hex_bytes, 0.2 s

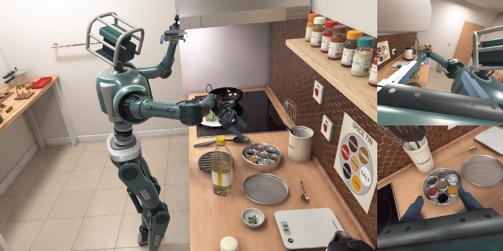R 194 739 1211, 68 68 -27, -36 -1 -93, 85. L -113 358 1535, -7 7 -100, -100 1 7, 110. Base. Camera 1805, -4 49 87, 100 9 0

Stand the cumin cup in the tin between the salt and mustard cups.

7F18087BE80E7FD7F739E800800800800800800000800800800
